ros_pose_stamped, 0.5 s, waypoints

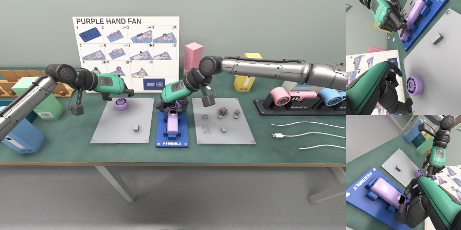R 532 3 40, 13 2 -99, -1 100 2, 13, tips 17 27 105, 17 67 108, 7 44 65, -10 42 58, -22 41 52. L 608 210 44, 45 8 -89, -25 97 -3, 41, tips 15 -9 117, 15 -85 118, 7 -43 74, -10 -40 66, -22 -39 59. Base. Head 0 39. Camera 157 0 450, 66 0 -75, 0 -100 0
right_pose: {position: {x: 0.5324, y: 0.0029, z: 0.0404}, orientation: {x: -0.003, y: 0.998, z: 0.010, w: 0.063}}
right_gripper: {position: 0.0131}
right_thumb: {thumb_x: 0.0173, thumb_y: 0.0275, thumb_z: 0.1054}
right_index: {index_x: 0.0173, index_y: 0.0667, index_z: 0.1076}
right_middle: {middle_x: 0.0066, middle_y: 0.0445, middle_z: 0.0646}
right_ring: {ring_x: -0.0100, ring_y: 0.0416, ring_z: 0.0579}
right_little: {little_x: -0.0220, little_y: 0.0408, little_z: 0.0523}
left_pose: {position: {x: 0.6079, y: 0.2100, z: 0.0442}, orientation: {x: -0.125, y: 0.964, z: 0.013, w: 0.236}}
left_gripper: {position: 0.0407}
left_thumb: {thumb_x: 0.0150, thumb_y: -0.0086, thumb_z: 0.1172}
left_index: {index_x: 0.0148, index_y: -0.0852, index_z: 0.1179}
left_middle: {middle_x: 0.0065, middle_y: -0.0434, middle_z: 0.0741}
left_ring: {ring_x: -0.0102, ring_y: -0.0405, ring_z: 0.0660}
left_little: {little_x: -0.0217, little_y: -0.0394, little_z: 0.0591}
base: {forward: 0.0000, left: 0.0000, turn_left: 0.000}
head: {pan: 0.001, tilt: 0.680}

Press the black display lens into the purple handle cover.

right_pose: {position: {x: 0.5370, y: -0.0297, z: 0.0590}, orientation: {x: -0.003, y: 0.998, z: 0.010, w: 0.063}}
right_gripper: {position: 0.0141}
right_thumb: {thumb_x: 0.0167, thumb_y: 0.0265, thumb_z: 0.1057}
right_index: {index_x: 0.0171, index_y: 0.0669, index_z: 0.1075}
right_ring: {ring_x: -0.0101, ring_y: 0.0410, ring_z: 0.0581}
right_little: {little_x: -0.0214, little_y: 0.0410, little_z: 0.0530}
left_pose: {position: {x: 0.6080, y: 0.2099, z: 0.0439}, orientation: {x: -0.126, y: 0.965, z: 0.011, w: 0.232}}
left_gripper: {position: 0.0403}
left_thumb: {thumb_x: 0.0152, thumb_y: -0.0079, thumb_z: 0.1174}
left_index: {index_x: 0.0151, index_y: -0.0857, index_z: 0.1179}
left_middle: {middle_x: 0.0065, middle_y: -0.0434, middle_z: 0.0742}
left_ring: {ring_x: -0.0102, ring_y: -0.0405, ring_z: 0.0662}
left_little: {little_x: -0.0214, little_y: -0.0394, little_z: 0.0591}
base: {forward: -0.0001, left: 0.0007, turn_left: 0.000}
